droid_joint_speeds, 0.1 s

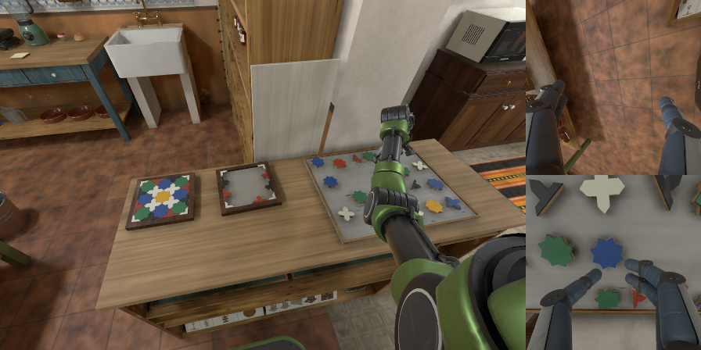R joints 32 52 55 -30 -81 -131, 644 -637 873, 0 2 -100, -11 99 2, 32, tips 0 -25 145, 12 24 147, -12 24 146. L joints 73 -20 119 0 -112 -1, 166 492 650, 13 42 -90, -27 -85 -44, 126, tips 0 75 145, 12 -74 147, -12 -74 146. Torso joints 494. Base. Head -12 47. Camera 111 -16 1499, 66 -14 -73, -21 -98 0

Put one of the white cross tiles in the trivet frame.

[0.01, -0.02, 0.06, 0.01, -0.02, -0.02, 0.75, 0.000, 0.000, 0.000, 0.000, 0.000, 0.000, 0.000, 0.000, 0.000, 0.03, 0.00, 0.01, 0.00, 0.00, -0.03, 0.00, 0.000, 0.000, 0.000, 0.000, 0.000, 0.000, 0.000, 0.000, 0.000, 0.000, -0.010, -0.279, 0.00, 0.00, 0.00]
